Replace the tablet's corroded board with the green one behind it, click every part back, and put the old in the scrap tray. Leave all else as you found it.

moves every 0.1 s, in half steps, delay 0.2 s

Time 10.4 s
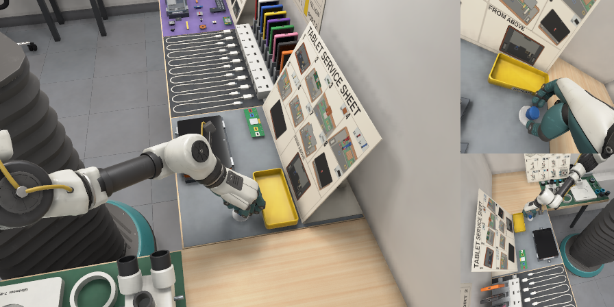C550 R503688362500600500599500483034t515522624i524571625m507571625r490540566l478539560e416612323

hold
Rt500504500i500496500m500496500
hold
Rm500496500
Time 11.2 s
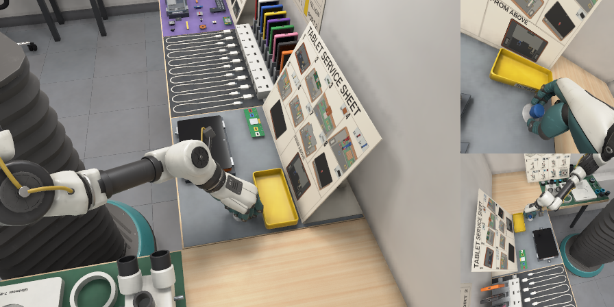C550 R503691362500600500599500483025t515526624i524567625m507566625r490540566l478539560e414614325

Rt500499500i500496500m500501500
Ri500496500
Rt500503500i499500500m499498500
Rt501509498i499499499m499495499r500501498l501501498
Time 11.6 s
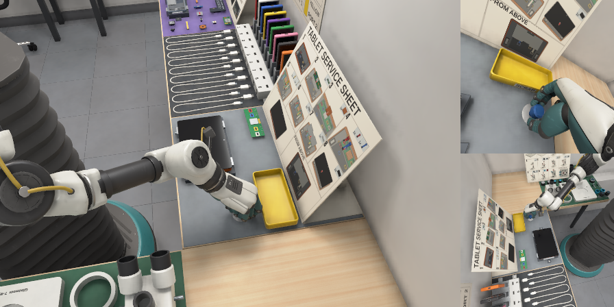C550 R503691362500600500599500483021t515527624i524563625m507564625r490540566l478539560e414614325

Rt501507499i500501499m500496499r500500497
Ri500498499l501500497
Rt500505499m500497499r500500497l500500498
Rt500506499i499497500r500500497l500500498
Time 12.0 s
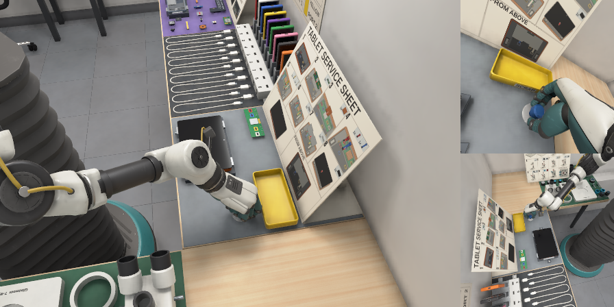C550 R503691362500600500599500483020t515528624i523563625m506563625r490540565l479540558e414614325

Rl500500498
Rm500496499r500501498l500501498
Ri500497499r500501498l500501498
Rt499506499
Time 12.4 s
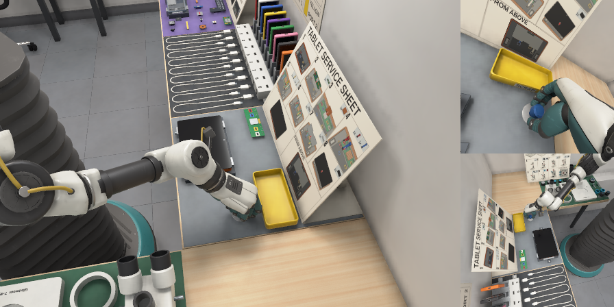C550 R503691362500600500599500483020t516528624i523563625m506563625r490540561l479539555e414614325

Rr499501498l500501498
R500496500t499507498
hold
Rr500501499
Rt500507498
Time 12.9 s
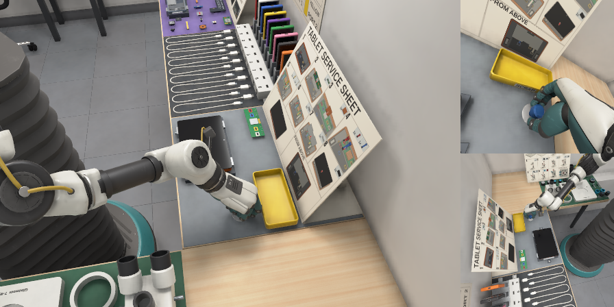C550 R503691362500600500599500483020t515528624i524563625m506563625r490541559l478541553e414614325

Rr500501499
Rt501508498m500496498
R500488503i500497499l500500499
R500472503m500495498r500500499
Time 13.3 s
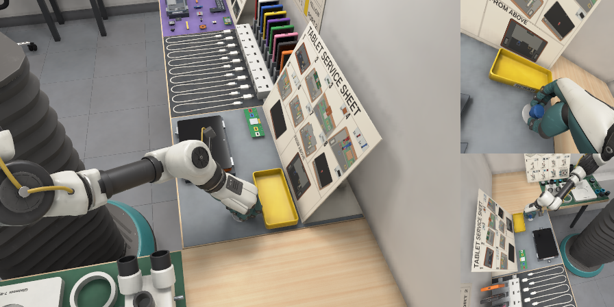C550 R503691362500600500599500483019t515528624i524563625m506563626r490542558l478541552e414614325

R495454509
R489440522
R476446548r500501499
R464466577
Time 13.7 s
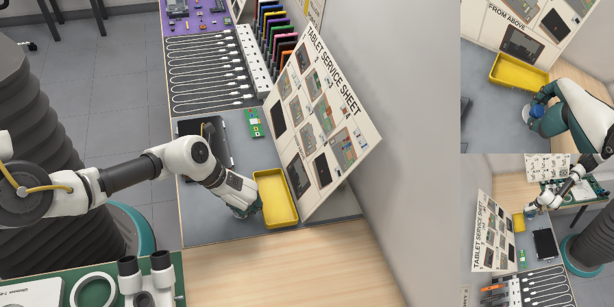C550 R503686363500600500599500483019t515528624i524562625m507563625r490542557l478541551e416611322

R454484601
R450494608
R450496608
R450498605
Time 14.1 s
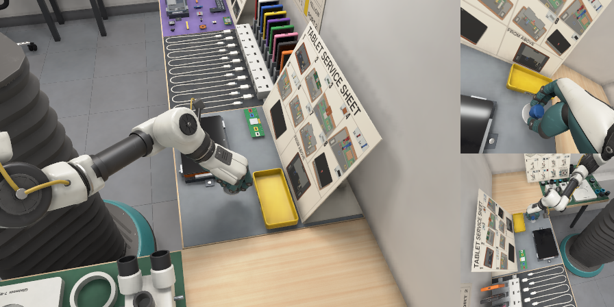C550 R496679376500600500599500483019t515528624i524562625m507563625r490543556l478541551e412616326

R452498602
R454500601
R456500592
R462502579
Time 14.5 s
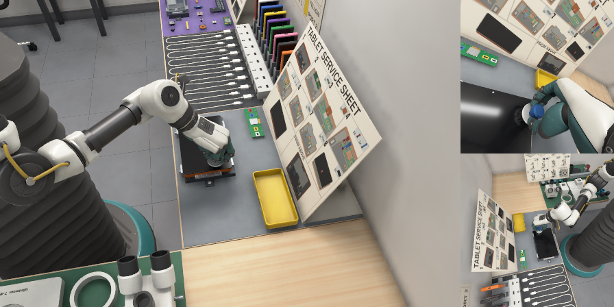C550 R486679398500600500599500483019t515528624i524562625m507563625r490543556l478541551e401630348

R474508557
R482518535
R491522516
R496520504
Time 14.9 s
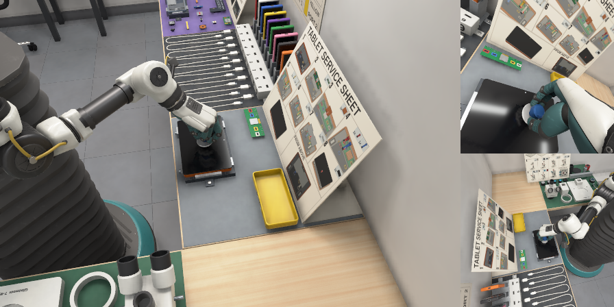C550 R479680414500600500599500483019t515528624i524562625m507563625r490543556l478541551e393634366

R499514501
R497512500
R497510500
hold
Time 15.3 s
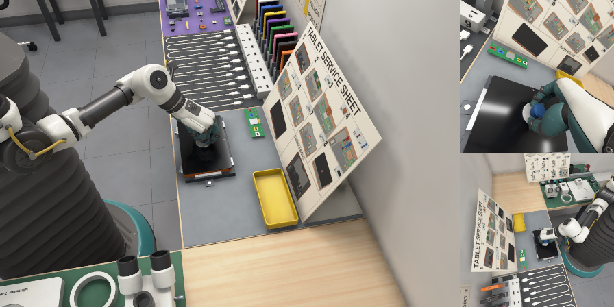C550 R478684416500600500599500483017t515529624i524562625m507562625r490543556l478541551e392634368

hold
R497504500t501510498i499496499m499496499
R497496500t502520494i498491498m499491497r500499501l501500501
R497488500t503529489i498487495m499487494
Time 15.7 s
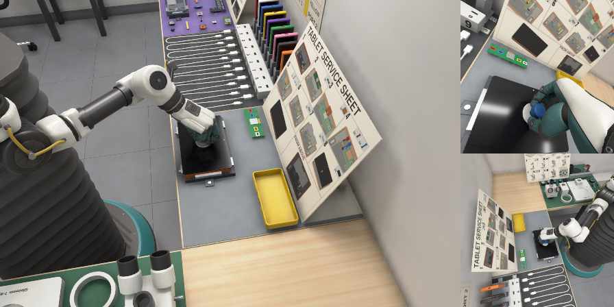C550 R478684416500600500599500483017t515529624i524562625m507561625r490543556l478541551e392634368

R497482500i498486495m499487494
R500476500t502528488i497484494m499486493r500501499l500500499
R497478500i497485495
R499484501t503527489m500487494
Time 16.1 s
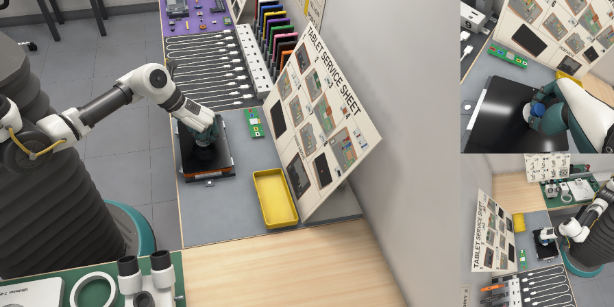C550 R478683416500600500599500483014t515532623i524561625m506560625r490542557l479541552e391634368

R499488501
hold
R499492501
hold
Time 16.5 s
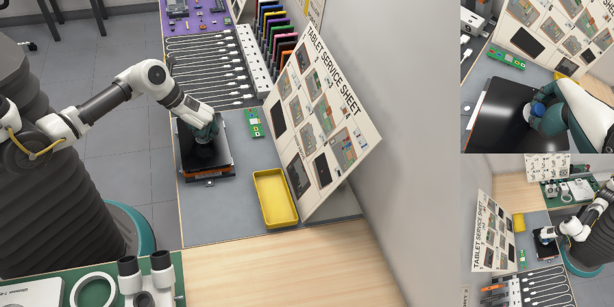C550 R478680416500600500599500483013t515532623i524561625m505560625r490543556l478541551e392634368

R499494501
hold
hold
R502496486t502522492i498488496m500490495l500501500
R507496468t501518494i498490497m501492496
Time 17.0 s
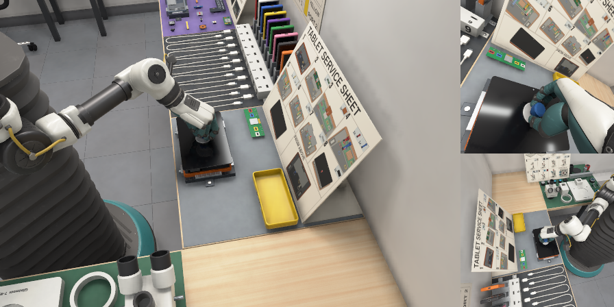C550 R478680416500600500599500483013t515532623i524561625m505560625r490543556l478541551e392634368

R511496448t501515495i498492497m501493497
R514496433t501513496i498493498m501494498
R519494415t501512497m500495498
R521494404500502500500t501511497i499494498
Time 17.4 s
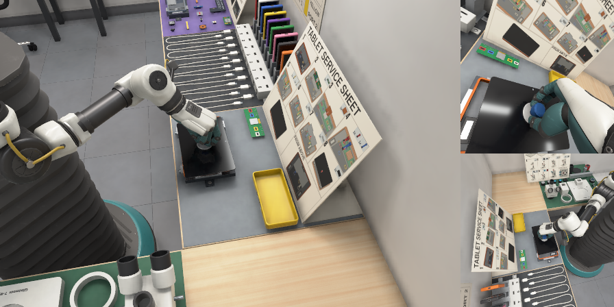C550 R479680408500600500599500483014t515531624i524561625m506560625r490543556l478542551e393633361

R524494398t501510497m500496498
R524496398
R524496398i499495499
R524496398t501510498
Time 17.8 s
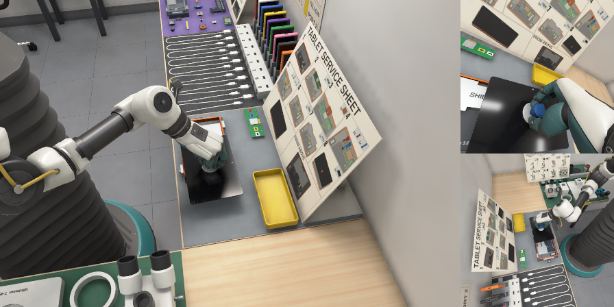C550 R484679388500600501598500483015t515531624i524561625m506560625r490543556l478542551e400627339

R524498398t501509498m500497499
R522502399499502499500
R522510402
R521514409
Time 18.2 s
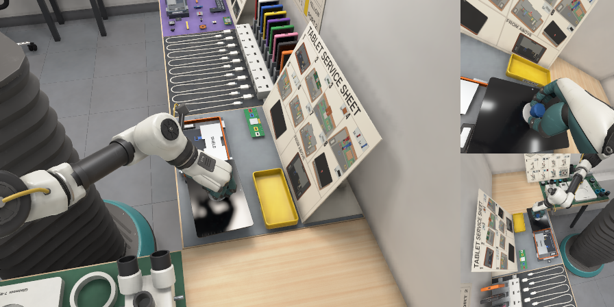C550 R489680367500600501598500483015t515530624i524561625m506560625r490543556l478542551e410609317

R518520425
R514524443
R508528467
R501526487
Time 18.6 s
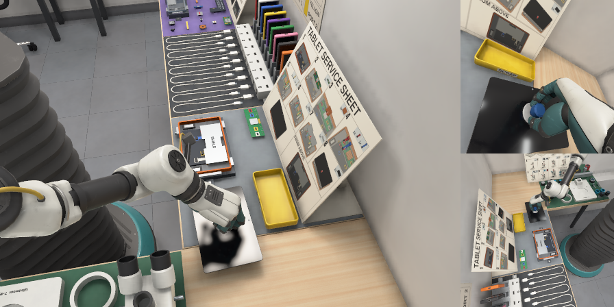C550 R493684349500600500598500482015t515530624i524561625m506560625r490543556l478542551e417594307

R499520499
R500514503
R500514503
R499512504
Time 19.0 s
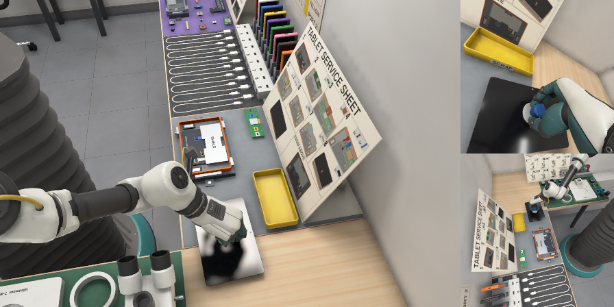C550 R494689346500600500598500482015t515530624i524561625m506560625r490543556l478542551e414598309

hold
R499506501
hold
hold
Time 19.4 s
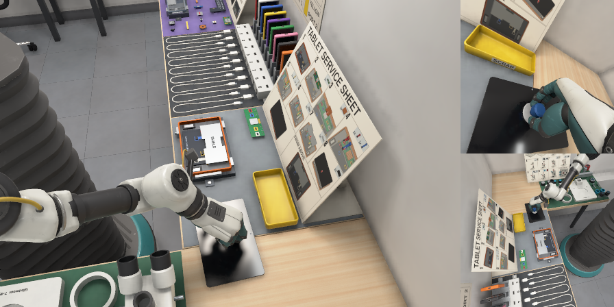C550 R494691346501600500598499482015t515531624i524562625m506561625r490543556l478542551e413601310

R497506500498502493500t503515495i498492497m500493497
R494506500498502485500t503521493i498489496m499490496
R489506501494500473500
R487508502491500465500t504521493i498488496
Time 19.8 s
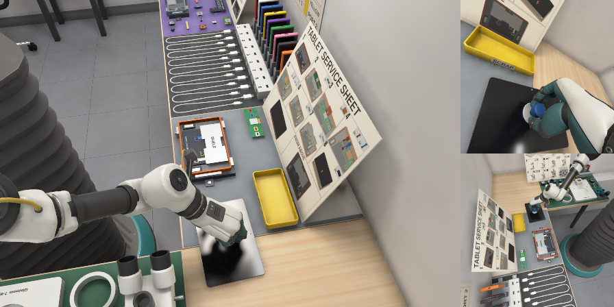C550 R494691346503600500598497482015t514531624i524561625m506561625r490543556l478542551e412601311

R485510502492502461500i497486496m500488495
R485512502492502458500t503519494i498487496
R487514502492500458500
R487514502492500464500
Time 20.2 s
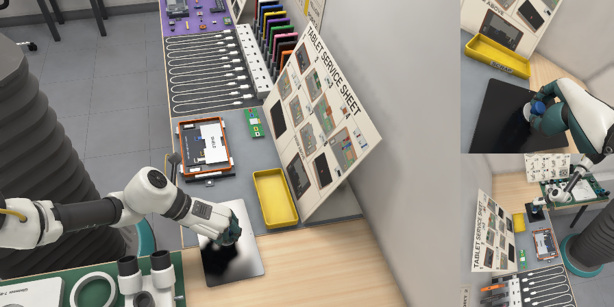C550 R492690346525597495595474482014t515535622i524565627m506564627r490543556l478542551e405606312

R492504501496500478500
R496496502
R500494500
R499494501500502497500
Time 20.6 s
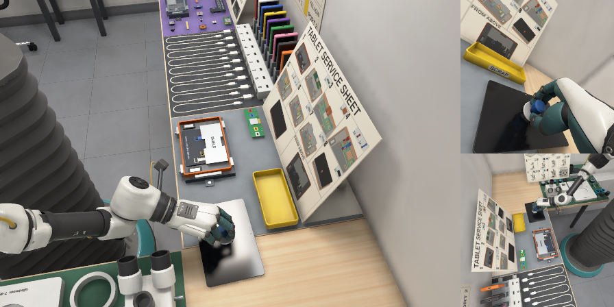C550 R491690346544590492588456484013t516537622i526566627m506564627r490543556l478542551e398611315

Ri497486496m500488495
hold
hold
R504480504503500518500t501515494i497490497m500492496
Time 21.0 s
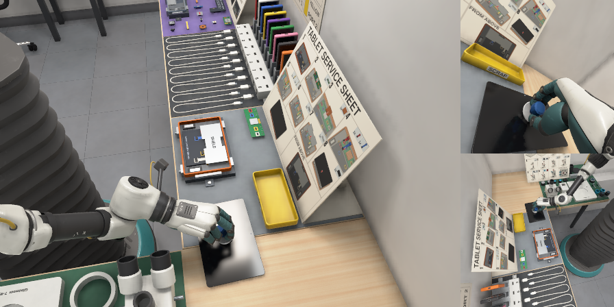C550 R491689346545589492588455483013t516534623i525564626m506562626r490543556l478542551e398611314

R506462508506500535500t500511496i497493498m500494497
R505456531508500545500t500510497m500495498
R500460554507498546500t500509497i498494498m500496498
R497468572504482544500t500508498m500496499
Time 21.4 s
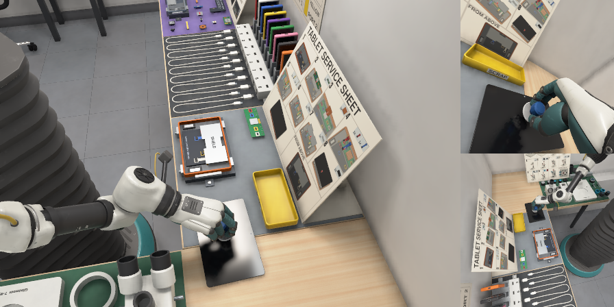C550 R492685347530595495593469482014t515533623i525564626m506561626r490543556l478542551e402606310

R496476580501462538500i499495499
R495486575500446524500m500497499
R493488574501440511500t501508498
R491492570500436503500
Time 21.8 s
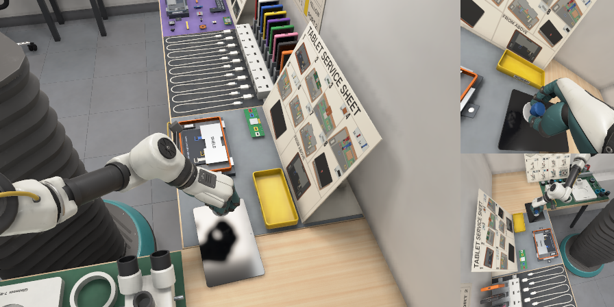C550 R490680361503600499600497499015t515532624i524563626m506561626r490543556l478542551e414598308

R493494571500436500500
R493496571500436500500
R493498574500436500500i499496499
R494498573500436500500
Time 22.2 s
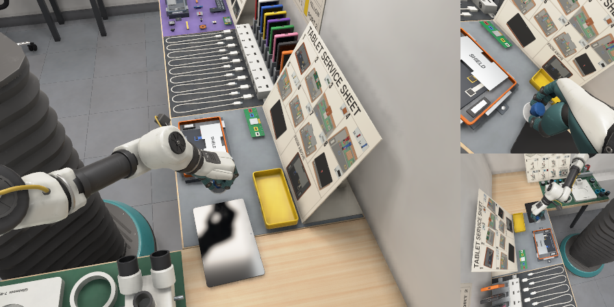C550 R489679376500600500591500542015t515532624i524563626m506562626r490543556l478542551e416598310

R493498571500436500500
R491498570500436500500m500498499
R491498570500436500500
R493498571500436500500
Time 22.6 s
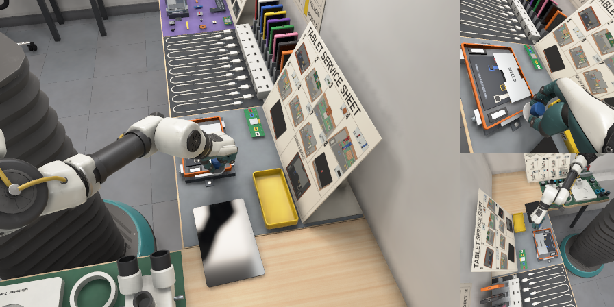C550 R487680390500600500563500578015t515532624i524564626m506562626r490543556l478542551e419604317

R493500571500436500500
R492498573500446500500
R491496570500460500500
R492496557500478500500
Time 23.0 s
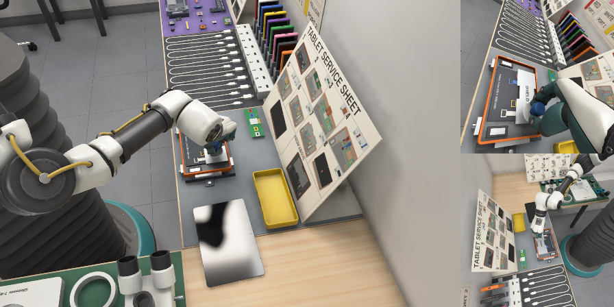C550 R486680405500600500523500597015t514533624i524564626m506562626r490543556l478542551e423611328

R494498543
R496498526
hold
hold
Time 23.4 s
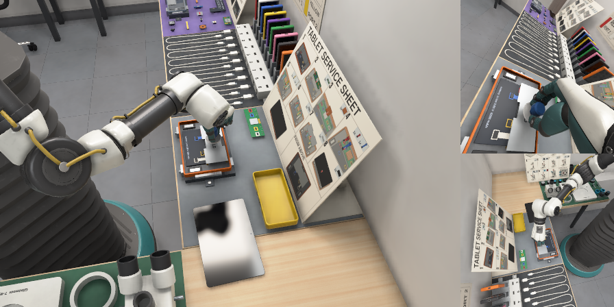C550 R485680415500600500510500600015t514533624i524564626m506562626r490543556l478542551e424618341

hold
hold
R497514500
R497530500501500499500t502515495i499494498m500495498l501499501
R497532500t503523491i499491497m500492497
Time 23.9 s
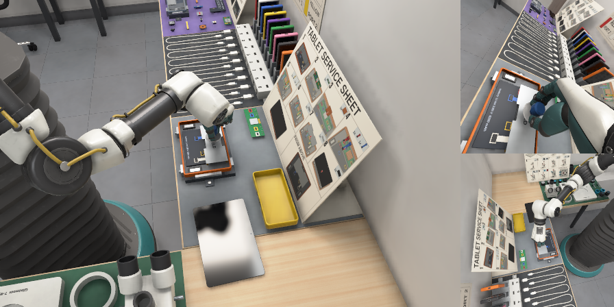C550 R485680416500600500510500599015t514533624i524564626m506562626r490543556l478542551e424619343

R497524500
R496512502i498490497m500491497
R497510500t503521492l500501499
hold
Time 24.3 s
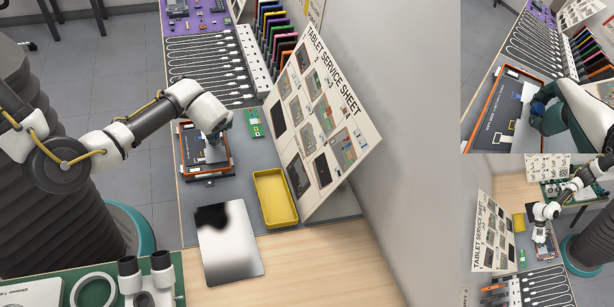C550 R485685416500600501510499599014t515534623i525564626m506562626r490543556l478541552e422621345

hold
R497504500
R497498500
R497490500
R496484502
